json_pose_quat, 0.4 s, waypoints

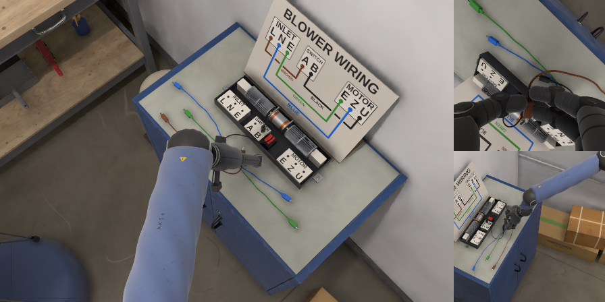R 864 -521 103, 49 -18 -86, -37 84 -39, 3, tips 0 -14 158, 15 9 160, -15 14 160. Base. Camera 536 -736 1184, 28 23 -93, 64 -77 0
{"arm": {"position": [0.864, -0.521, 0.103], "rotation": [0.222, -0.236, 0.934, -0.151], "gripper": 0.003, "thumb": [0.000, -0.014, 0.158], "index": [0.015, 0.009, 0.160], "middle": [-0.015, 0.014, 0.160]}, "base": [0.000, 0.000, 0.000]}

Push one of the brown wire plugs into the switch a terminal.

{"arm": {"position": [0.889, -0.508, 0.116], "rotation": [0.210, -0.467, 0.805, -0.299], "gripper": 0.000, "thumb": [0.000, -0.006, 0.153], "index": [0.015, 0.001, 0.156], "middle": [-0.015, 0.006, 0.156]}}
